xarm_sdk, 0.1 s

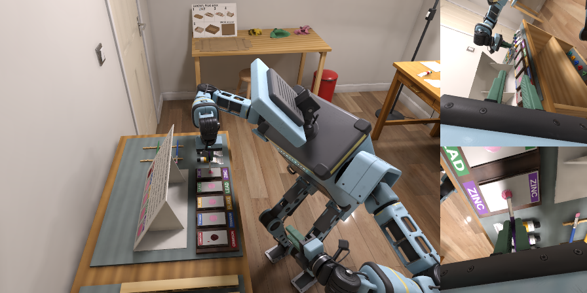R 383 -308 96, -9 -17 -98, 87 -49 0, 8. L 417 231 192, -13 -97 -21, -12 22 -97, 28. Base. Camera 887 565 972, -42 -65 -63, -83 55 -1
right.set_servo_cartesian([382.5, -307.6, 96.2, 179.8, 10.8, 60.7])
right.set_gripper_position(63)
left.set_servo_cartesian([416.6, 231.2, 191.6, -102.1, -8.4, 174.0])
left.set_gripper_position(217)
base.move(0.0, 0.0, 0.0)

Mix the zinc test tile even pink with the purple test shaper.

right.set_servo_cartesian([377.9, -316.7, 95.6, 179.8, 10.8, 60.7])
right.set_gripper_position(54)
left.set_servo_cartesian([416.2, 230.8, 192.0, -102.1, -8.4, 174.0])
base.move(-0.1, 0.0, 0.0)
